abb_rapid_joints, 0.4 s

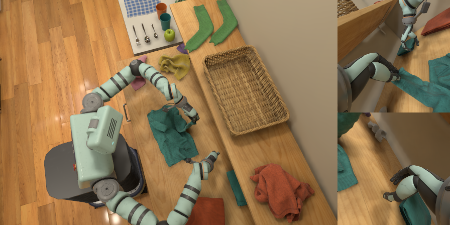R joints 112 79 -83 101 101 -54 40, 650 -202 885, 8 5 -100, 88 47 9, 34, tips 13 16 105, 17 62 105, 4 62 105. L joints 102 53 -52 99 95 -66 40, 622 0 960, 18 -24 -95, -61 73 -30, 0, tips 12 -32 106, 17 -43 106, 5 -43 106. Torso joints 88. Base. Camera 414 -392 2130, 8 37 -93, 96 -28 -4
T_ROB_R: MoveAbsJ [111.9,78.9,-83.4,101.3,101.4,-54.5,39.9], vmax, fine, tool0;
T_ROB_R: g_MoveTo 34.1;
T_ROB_R: Set_thumb [12.8,15.5,104.5];
T_ROB_R: Set_index [17.5,62.2,105.3];
T_ROB_R: Set_middle [3.6,62.3,105.3];
T_ROB_L: MoveAbsJ [101.7,53.4,-52.2,99.4,94.8,-66.3,40.0], vmax, fine, tool0;
T_ROB_L: g_MoveTo 0.0;
T_ROB_L: Set_thumb [11.5,-31.9,105.6];
T_ROB_L: Set_index [16.9,-43.0,105.7];
T_ROB_L: Set_middle [4.6,-42.8,106.2];
Set_torso [87.9];
Set_base [0.0,0.0,0.0];

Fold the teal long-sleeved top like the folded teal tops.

T_ROB_R: Set_thumb [12.7,14.8,104.6];
T_ROB_R: Set_index [17.5,62.1,105.3];
T_ROB_R: Set_middle [4.2,62.7,105.4];
T_ROB_L: MoveAbsJ [99.4,51.0,-51.9,95.5,80.8,-60.9,45.6], vmax, fine, tool0;
T_ROB_L: Set_thumb [15.2,-56.0,95.9];
T_ROB_L: Set_index [16.0,-27.6,98.5];
T_ROB_L: Set_middle [3.9,-34.4,101.6];
